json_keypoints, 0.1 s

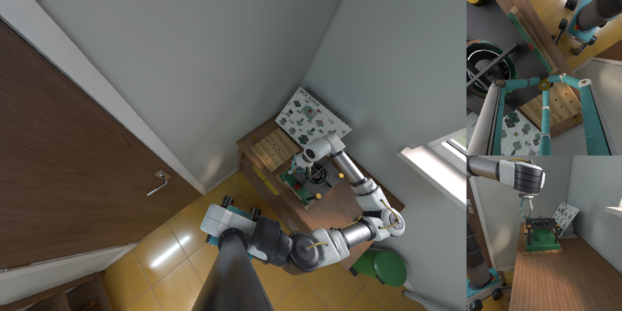R 429 -198 197, 0 0 -100, 9 100 0, 20, tips 0 -16 197, 16 4 198, -12 12 198. Base. Camera 33 12 1138, 34 15 -93, 39 -92 -1
{"arm": {"points": [429.7, -198.1, 317.1, 427.7, -217.6, 197.1, 431.3, -178.1, 197.2], "thumb": [0.0, -15.8, 197.3], "index": [15.6, 4.5, 197.9], "middle": [-11.8, 11.7, 198.5]}, "base": [0.0, 0.0, 0.000]}

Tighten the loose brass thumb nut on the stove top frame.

{"arm": {"points": [430.5, -197.4, 317.9, 426.9, -221.3, 197.8, 433.5, -172.7, 198.0], "thumb": [1.0, 6.2, 189.4], "index": [-28.1, 5.9, 179.9], "middle": [11.9, -24.4, 180.4]}}
